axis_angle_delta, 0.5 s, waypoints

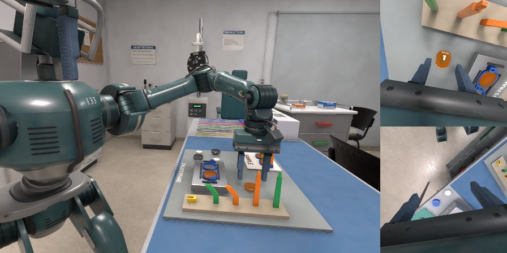R 378 -176 304, 0 0 -100, 0 100 0, 110. L 509 270 49, -1 0 -100, -87 -50 1, 52. Base. Camera 662 -257 300, -55 81 -23, 82 57 3

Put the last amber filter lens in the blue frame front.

right position: 0.0 0.0 0.0
left position: 0.1 0.2 -2.7; rotation: 0.26 -0.96 0.05 0.3
base: 0.0 0.0 0.0
